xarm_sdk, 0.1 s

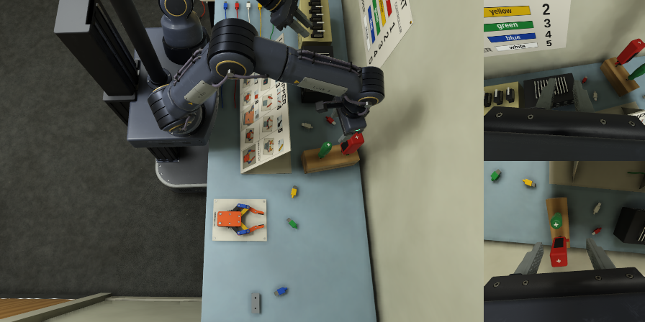R 546 -261 1091, 1 0 -100, -15 99 0, 70. L 472 62 1125, 76 -25 -60, -31 -95 0, 28. Base. Camera 257 -612 1917, 0 30 -96, 100 -3 -1
right.set_servo_cartesian([546.1, -260.6, 1091.2, -180.0, 0.8, -171.4])
right.set_gripper_position(540)
left.set_servo_cartesian([472.4, 62.0, 1125.3, 179.9, -52.8, -18.0])
left.set_gripper_position(220)
base.move(0.0, 0.0, 0.0)

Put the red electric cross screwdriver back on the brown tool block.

finish()
